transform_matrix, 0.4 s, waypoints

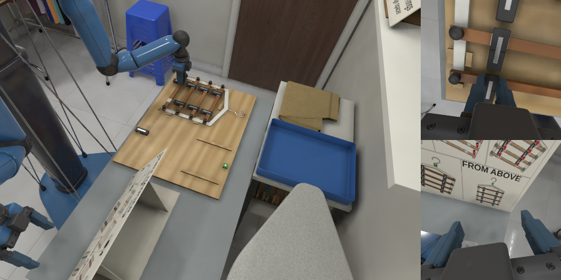R 344 -429 176, 48 4 -87, 38 -91 17, 94. L 353 462 42, 1 1 -100, 0 -100 -1, 21. Base. Camera 770 -510 920, -14 60 -78, 94 33 8
right matrix: 0.786 0.385 0.483 0.344 0.420 -0.907 0.037 -0.429 0.453 0.174 -0.875 0.176; gripper: 0.094
left matrix: 1.000 -0.003 0.007 0.353 -0.003 -1.000 0.009 0.462 0.007 -0.009 -1.000 0.042; gripper: 0.021
base: 0.000 0.000 0.000

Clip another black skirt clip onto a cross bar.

right matrix: 0.784 0.390 0.483 0.346 0.426 -0.904 0.037 -0.428 0.451 0.177 -0.875 0.176
left matrix: 1.000 -0.004 0.009 0.352 -0.004 -1.000 0.003 0.463 0.009 -0.003 -1.000 0.041; gripper: 0.032
